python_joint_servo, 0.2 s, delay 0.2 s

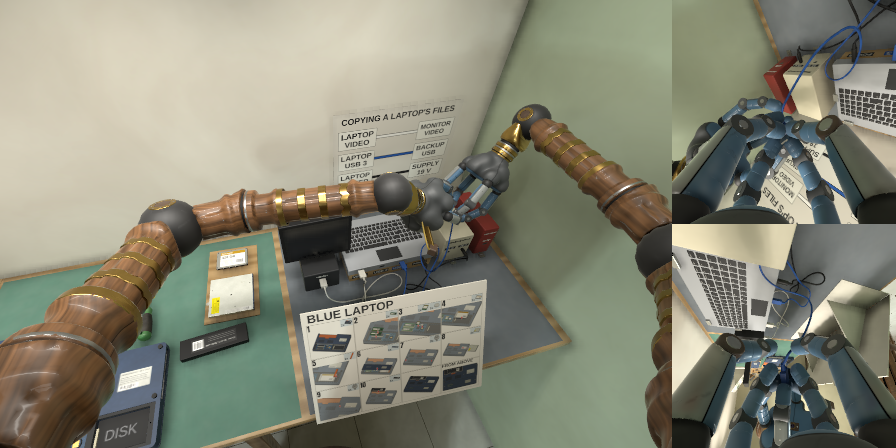R joints 48 74 -79 64 110 -101 -145, 726 -318 257, -32 56 -77, -88 13 46, 33, tips 0 -26 179, 26 0 179, 0 27 179, -26 0 179. L joints 14 69 -88 101 38 -54 50, 702 -283 282, 47 -62 -63, -49 41 -77, 11, tips 0 15 178, 12 2 174, 0 -15 177, -13 1 176. Torso joints 439. Base. Camera 118 -3 863, 68 0 -73, 0 -100 0
right.servo_j([0.838, 1.286, -1.386, 1.112, 1.916, -1.771, -2.535])
right.gripper.move(0.033)
right.move_thumb(0.000, -0.026, 0.179)
right.move_index(0.026, 0.000, 0.179)
right.move_middle(0.000, 0.027, 0.179)
right.move_ring(-0.026, 0.000, 0.179)
left.servo_j([0.247, 1.201, -1.540, 1.771, 0.655, -0.944, 0.873])
left.gripper.move(0.011)
left.move_thumb(0.000, 0.015, 0.178)
left.move_index(0.012, 0.002, 0.174)
left.move_middle(0.000, -0.015, 0.177)
left.move_ring(-0.013, 0.001, 0.176)
torso.move(0.439)
base.move(0.000, 0.000, 0.000)

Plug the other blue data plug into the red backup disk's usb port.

right.servo_j([0.659, 1.280, -1.357, 0.715, 2.002, -1.973, -2.816])
right.gripper.move(0.032)
right.move_index(0.025, 0.000, 0.179)
right.move_middle(0.000, 0.026, 0.179)
left.servo_j([0.218, 0.983, -1.336, 1.775, 0.584, -1.074, 1.384])
left.gripper.move(0.000)
left.move_thumb(0.000, 0.002, 0.170)
left.move_index(0.005, 0.002, 0.170)
left.move_middle(-0.004, 0.005, 0.164)
left.move_ring(0.004, 0.000, 0.166)
